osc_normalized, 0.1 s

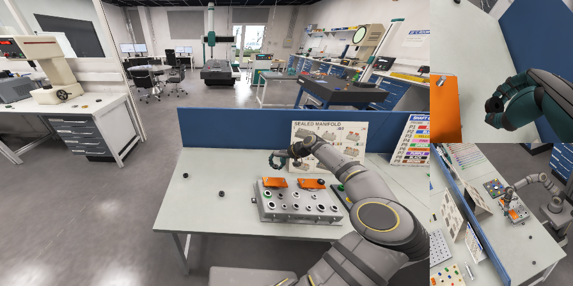R 552 -113 126, 0 -1 -100, 74 68 0, 23, tips 13 20 105, 21 55 106, 5 55 106. Base. Camera 26 162 639, 81 4 -59, 5 -100 0

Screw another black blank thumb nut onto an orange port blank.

[-0.004, -0.003, 0.002, 0.000, 0.000, 0.000, 0.83, 0.006, 0.012, -0.001, 0.000, 0.000, 0.000, 0.000, 0.000, 0.000, -0.067, -0.017, 0.001]
